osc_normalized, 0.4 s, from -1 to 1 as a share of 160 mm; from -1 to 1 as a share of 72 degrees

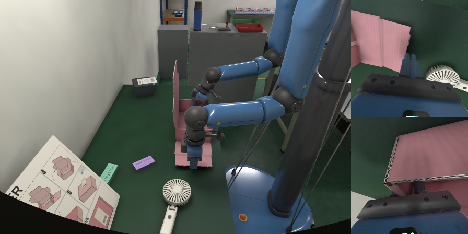R 437 -69 23, 43 -1 -90, -16 98 -9, 22. L 347 345 46, 1 -10 -100, -20 98 -10, 4. Base. Camera 257 919 648, 22 -80 -56, -97 -26 -1

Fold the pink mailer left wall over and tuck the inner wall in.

[0.000, 0.000, 0.000, 0.000, 0.000, 0.000, 0.54, 0.004, -0.022, -0.077, -0.084, -0.015, -0.001, 0.85, 0.000, 0.000, 0.000]
